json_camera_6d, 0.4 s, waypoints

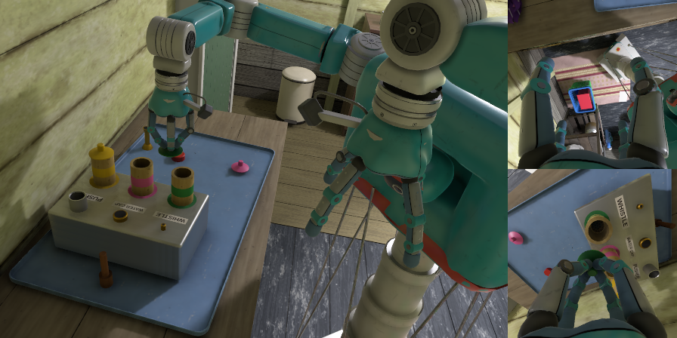R -169 -54 849, -12 81 57, -98 -1 -19, 8, tips 0 -9 123, 10 0 123, 0 12 123, -12 0 123. L 130 50 478, -11 81 57, -44 -55 71, 126, tips 0 73 123, 73 0 123, 0 -73 123, -73 0 123. Base. Camera 679, 12 -82 -57
{"right": {"position": [-0.169, -0.054, 0.849], "rotation": [0.144, 0.585, -0.798, -0.983, -0.010, -0.185], "gripper": 0.008, "thumb": [0.000, -0.009, 0.123], "index": [0.010, 0.000, 0.123], "middle": [0.000, 0.012, 0.123], "ring": [-0.012, 0.000, 0.123]}, "left": {"position": [0.130, 0.050, 0.478], "rotation": [-0.892, 0.172, -0.418, -0.439, -0.555, 0.707], "gripper": 0.126, "thumb": [0.000, 0.073, 0.123], "index": [0.073, 0.000, 0.123], "middle": [0.000, -0.073, 0.123], "ring": [-0.073, 0.000, 0.123]}, "base": [0.000, 0.000, 0.000]}

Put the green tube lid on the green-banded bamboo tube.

{"right": {"position": [-0.142, -0.028, 0.823], "rotation": [0.144, 0.584, -0.799, -0.983, -0.008, -0.183], "gripper": 0.000, "thumb": [0.000, 0.002, 0.116], "index": [-0.005, 0.000, 0.114], "middle": [-0.001, -0.006, 0.113], "ring": [0.006, 0.000, 0.112]}, "left": {"position": [0.130, 0.050, 0.478], "rotation": [-0.892, 0.171, -0.419, -0.439, -0.555, 0.707], "gripper": 0.126, "thumb": [0.000, 0.073, 0.123], "index": [0.073, 0.000, 0.123], "middle": [0.000, -0.073, 0.123], "ring": [-0.073, 0.000, 0.123]}, "base": [0.000, 0.000, 0.000]}
